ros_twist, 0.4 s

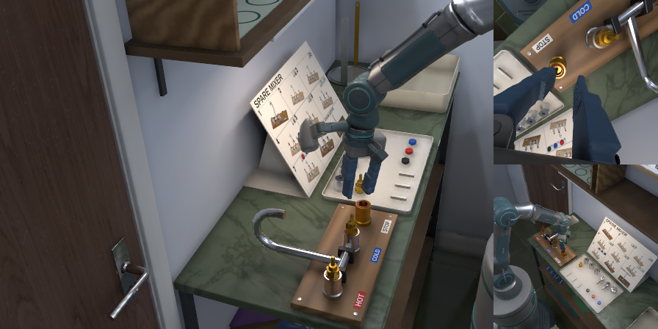R 418 236 120, 4 11 -99, 34 93 12, 34. Base. Camera -363 1015 924, 70 -45 -55, -58 -81 -8

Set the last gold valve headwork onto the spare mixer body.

twist: {linear: {x: 0.141, y: -0.178, z: -0.051}, angular: {x: -0.08, y: 0.01, z: 1.40}}
gripper: {position: 0.034}
cmd_vel: {linear: {x: 0.000, y: 0.000}, angular: {z: 0.000}}
